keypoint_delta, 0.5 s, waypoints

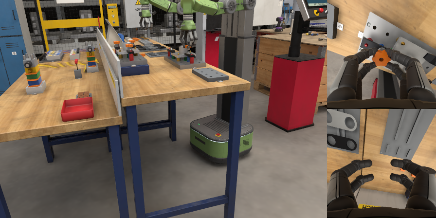R -142 154 2120, 0 100 0, 50 1 -86, 37, tips 19 -26 131, 18 26 131, -18 26 131, -18 -26 131. L 144 221 1598, 0 100 0, -64 0 77, 16, tips 19 16 145, 18 -16 145, -18 -17 145, -18 16 145. Base. Camera 1225, -1 37 93, 100 4 0

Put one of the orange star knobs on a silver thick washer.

R500500500498500505503500497t500500500i500501500m500500500r500500500 L501502500509499489489500512t499475487i502539474m502540474r502460475 B500500500
